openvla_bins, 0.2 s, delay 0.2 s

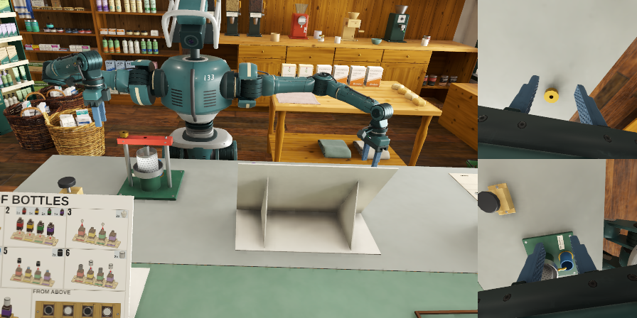R -490 -136 1181, -3 88 48, -5 -48 88, 40. L 523 9 1334, -4 88 47, -26 -46 85, 56. Base. Camera 688, 3 -88 -47

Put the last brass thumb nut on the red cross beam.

128 128 128 128 128 128 92 134 129 130 128 128 128 129 128 128 128
